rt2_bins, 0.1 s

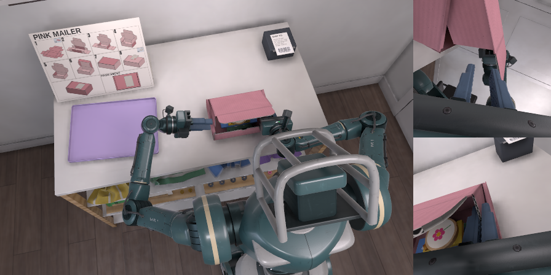R 478 -104 906, 92 -3 -38, -6 -100 -7, 2. L 440 140 954, -8 -97 -24, 10 -24 96, 24. Base. Camera -88 237 2032, 40 -7 -91, -20 -98 -2

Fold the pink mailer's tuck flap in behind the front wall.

0 128 128 128 128 128 128 255 128 128 131 117 147 123 199 128 128 128
